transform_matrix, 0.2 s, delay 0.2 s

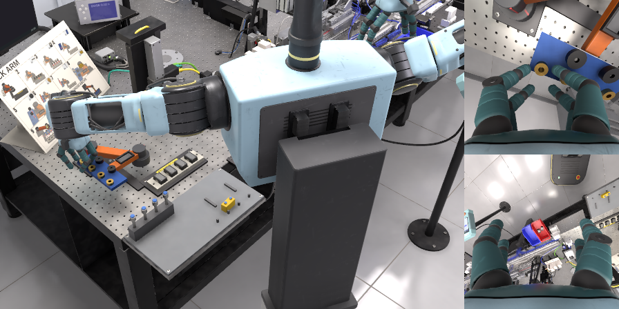R 290 -347 496, 0 0 -100, 0 100 0, 112, tips 19 -66 131, 19 66 131, -19 66 131, -19 -66 131. L 488 489 111, 2 2 -100, -62 -79 -3, 30, tips 19 23 130, 19 -24 131, -19 -19 131, -19 19 130. Base. Camera -758 396 1180, 71 -22 -67, -30 -95 0
right matrix: -1.000 0.000 -0.002 0.290 0.000 1.000 0.001 -0.347 0.002 0.001 -1.000 0.496; gripper: 0.112; thumb: 0.019 -0.066 0.131; index: 0.019 0.066 0.131; middle: -0.019 0.066 0.131; ring: -0.019 -0.066 0.131
left matrix: 0.786 -0.618 0.016 0.488 -0.618 -0.786 0.024 0.489 -0.002 -0.029 -1.000 0.111; gripper: 0.030; thumb: 0.019 0.023 0.130; index: 0.019 -0.024 0.131; middle: -0.019 -0.019 0.131; ring: -0.019 0.019 0.130
base: 0.000 0.000 0.000

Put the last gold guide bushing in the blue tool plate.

right matrix: -1.000 0.000 -0.003 0.290 0.000 1.000 0.002 -0.347 0.003 0.002 -1.000 0.497
left matrix: 0.785 -0.620 0.014 0.487 -0.620 -0.784 0.027 0.488 -0.006 -0.029 -1.000 0.117; gripper: 0.032; thumb: 0.019 0.027 0.132; index: 0.019 -0.021 0.131; middle: -0.019 -0.020 0.131; ring: -0.019 0.020 0.131
